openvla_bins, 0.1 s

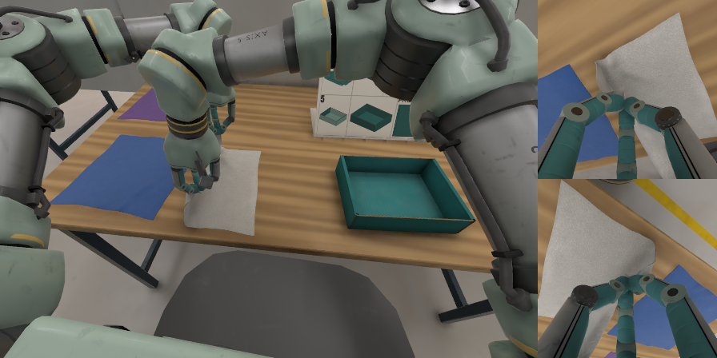R -151 13 456, -15 63 76, -99 -15 -7, 0, tips 0 -4 147, 7 5 147, -8 2 147. L -137 -139 589, -9 64 76, 99 11 2, 0, tips 0 4 148, 10 -7 147, -6 -5 147. Base. Head 9 49. Camera 1273, 0 -66 -75

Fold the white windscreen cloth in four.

128 128 128 128 128 128 3 128 128 128 128 128 128 128 128 128 128 128 128 128 128 128 0 128 128 128 128 128 128 128 128 128 128 128 128 128 128
